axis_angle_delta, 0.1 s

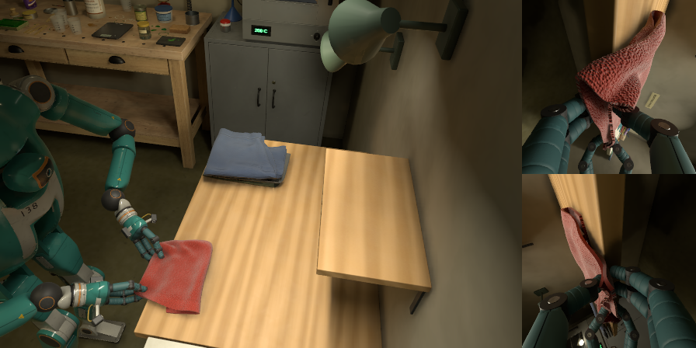R 442 -93 807, 78 49 -39, -44 0 -90, 2, tips 0 -10 144, 12 9 145, -12 11 145. L 444 29 807, 79 -48 -39, 44 -1 90, 7, tips 0 12 145, 12 -13 146, -12 -13 147. Base. Camera 865 -614 1783, -13 74 -66, 98 20 3

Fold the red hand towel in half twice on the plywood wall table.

right position: 0.0 0.0 0.0; rotation: 0.73 0.57 -0.37 0.1; gripper: 0.0; thumb: 0.0 2.5 -1.5; index: 0.0 -1.9 -1.0; middle: 0.0 -2.0 -1.0
left position: 0.0 0.2 0.0; gripper: 0.6; thumb: 0.0 -0.1 0.0; index: 0.0 0.0 0.0; middle: 0.0 0.1 -0.1
